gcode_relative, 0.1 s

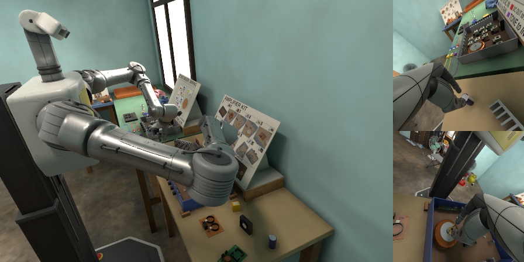R 466 -152 95, 1 1 -100, -85 53 -1, 6, tips 16 34 134, 17 67 135, 7 47 80, -11 43 71. L 424 319 69, 0 0 -100, 51 -86 0, 6, tips 16 -35 135, 17 -67 135, 7 -47 80, -11 -43 71. Base. Camera 214 -849 684, 31 84 -44, 92 -38 -8

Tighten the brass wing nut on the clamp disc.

T1 G91 G1 X-0.4 Y0.1 Z-2.8 A-0.2 B0.1 C12.8 S6.4
T2 G91 G1 X0.0 Y0.0 Z0.0 A0.0 B0.0 C0.0 S6.0
